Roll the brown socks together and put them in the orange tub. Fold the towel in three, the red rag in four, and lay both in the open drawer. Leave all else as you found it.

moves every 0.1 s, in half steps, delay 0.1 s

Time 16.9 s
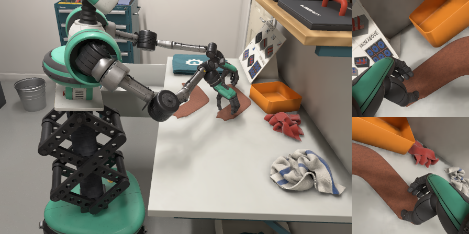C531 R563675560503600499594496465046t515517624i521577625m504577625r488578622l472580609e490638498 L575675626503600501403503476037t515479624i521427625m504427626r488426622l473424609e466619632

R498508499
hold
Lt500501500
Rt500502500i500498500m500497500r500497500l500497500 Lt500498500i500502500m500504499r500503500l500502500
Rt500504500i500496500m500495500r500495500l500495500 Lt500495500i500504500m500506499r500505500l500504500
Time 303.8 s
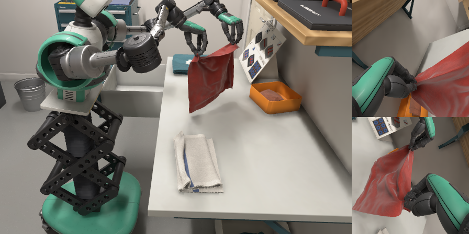C531 R525603551523594473591489541000t515538624i521551626m503546624r487547622l472549609e476578471 L565603586523593473444536575000t516461625i521451625m503451626r487453622l472451609e475607644

hold
hold
hold
hold
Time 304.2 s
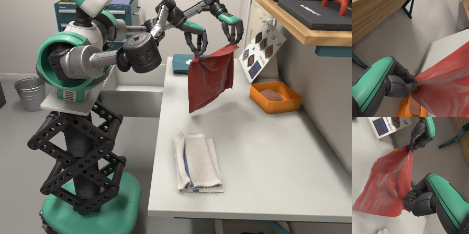C531 R525604551523594473591489541000t515538624i521551626m503546624r487547622l472549609e476578471 L565604586523593473444535575000t516461625i521451625m503451626r487453622l472451609e475607644

hold
hold
R531496473494500496500 L531502473496498496500
R562492450490500492500 L562506448492498492500
R574498440490500490500 L574512436490498490500
